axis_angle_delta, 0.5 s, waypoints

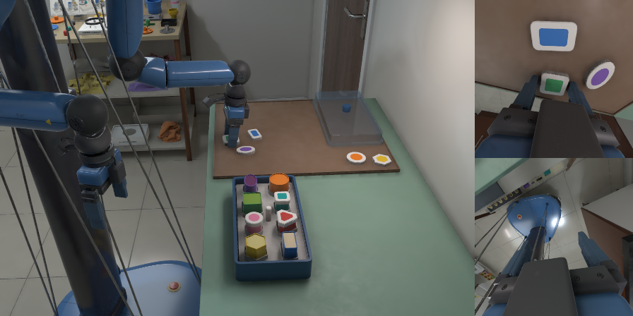R 150 -221 166, 0 0 -100, 0 -100 0, 94. L 271 326 22, -13 -6 -99, 39 -92 0, 63. Base. Camera 607 -883 793, -21 80 -56, 97 23 -3

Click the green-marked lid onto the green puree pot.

right position: 0.0 0.0 0.0
left position: 0.0 0.0 0.0; gripper: 3.8
base: 0.0 0.0 0.0
